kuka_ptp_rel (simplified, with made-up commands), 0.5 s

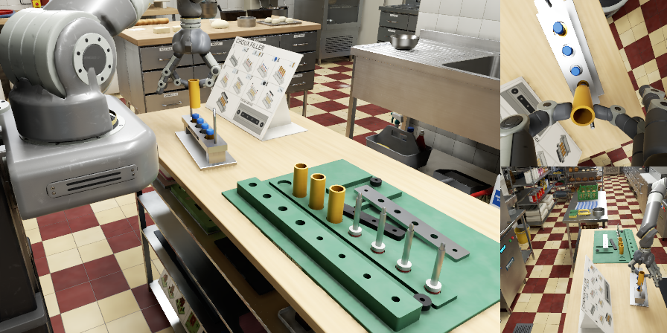R joints -33 59 37 65 -56 78 -101, 488 554 1022, -1 1 -100, -85 52 1, 27, tips 0 -28 157, 30 99 175, 0 23 159, -30 99 175. Torso joints 868. Base. Camera -19 -650 1375, 46 78 -44, 86 -51 0

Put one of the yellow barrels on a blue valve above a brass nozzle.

PTP_REL {A1 -0.62, A2 1.46, A3 -0.41, A4 -0.50, A5 -0.13, A6 -1.17, A7 0.68}
GRIP(12.2)
